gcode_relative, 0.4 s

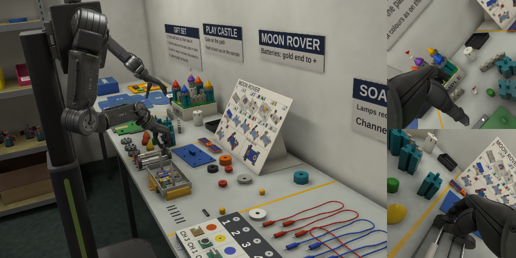R 302 -52 849, 0 0 -100, 100 0 0, 10, tips 13 28 104, 20 50 105, 6 51 105, -8 34 53, -18 33 49. L 410 358 962, 0 0 -100, -98 18 0, 81, tips 13 10 103, 18 -89 104, 3 -90 105, -11 -90 102, -24 -88 86. Base. Camera -78 -1470 1451, 33 88 -35, 92 -38 -9

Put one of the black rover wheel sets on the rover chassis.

T1 G91 G1 X-0.1 Y-0.9 Z5.6 A0.0 B0.0 C0.0 S0.0
T1 M100 (middle) 0.0 -1.0 -0.1
T1 M100 (ring) 0.1 -0.1 -1.7
T1 M100 (little) 0.2 0.0 -2.5
